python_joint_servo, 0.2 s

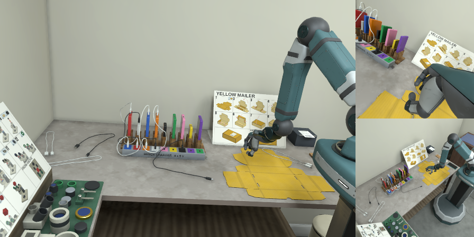R joints 70 46 135 -45 23, 235 -407 113, 28 -6 -96, 3 -100 7, 11, tips 18 29 107, 18 66 108, 6 44 74. Torso joints 767. Base. Camera 673 738 707, -10 -93 -37, -99 6 10
arm.servo_j([1.222, 0.809, 2.355, -0.781, 0.408])
arm.gripper.move(0.011)
arm.move_thumb(0.018, 0.029, 0.107)
arm.move_index(0.018, 0.066, 0.108)
arm.move_middle(0.006, 0.044, 0.074)
torso.move(0.767)
base.move(0.000, 0.000, 0.000)

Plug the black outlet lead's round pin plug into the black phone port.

arm.move_thumb(0.018, 0.029, 0.106)
arm.move_index(0.017, 0.066, 0.108)
arm.move_middle(0.006, 0.044, 0.075)
base.move(0.045, 0.000, -0.001)
